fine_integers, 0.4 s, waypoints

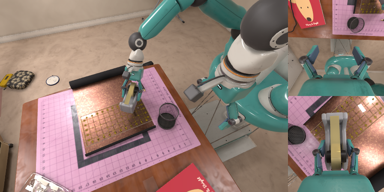R 670 -123 832, 31 42 -85, 80 -59 -1, 58. L 524 138 1041, 0 0 -100, 0 -100 0, 96. Camera 761 262 1383, -21 -54 -81, -93 36 0
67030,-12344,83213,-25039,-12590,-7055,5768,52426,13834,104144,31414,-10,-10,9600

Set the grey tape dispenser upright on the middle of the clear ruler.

75018,-8446,82338,-27048,-9260,-7805,4785,52374,13845,104163,31409,-10,-6,9600
